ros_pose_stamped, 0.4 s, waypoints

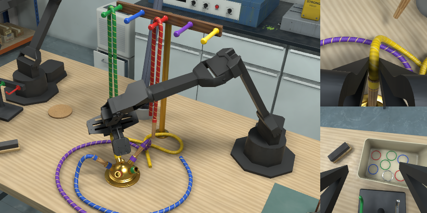R 322 -481 195, 52 16 -84, 11 -99 -11, 66. L 272 6 92, -44 -32 -84, -67 74 7, 9. Camera 1164 497 862, -78 -29 -55, -38 93 5
right_pose: {position: {x: 0.3225, y: -0.4807, z: 0.1955}, orientation: {x: -0.958, y: -0.040, z: -0.275, w: 0.070}}
right_gripper: {position: 0.0660}
left_pose: {position: {x: 0.2717, y: 0.0060, z: 0.0917}, orientation: {x: 0.356, y: -0.889, z: 0.070, w: 0.278}}
left_gripper: {position: 0.0094}

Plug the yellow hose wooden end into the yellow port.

right_pose: {position: {x: 0.3226, y: -0.4807, z: 0.1956}, orientation: {x: -0.958, y: -0.040, z: -0.275, w: 0.070}}
left_pose: {position: {x: 0.2729, y: 0.0115, z: 0.0833}, orientation: {x: 0.359, y: -0.889, z: 0.064, w: 0.276}}
left_gripper: {position: 0.0000}
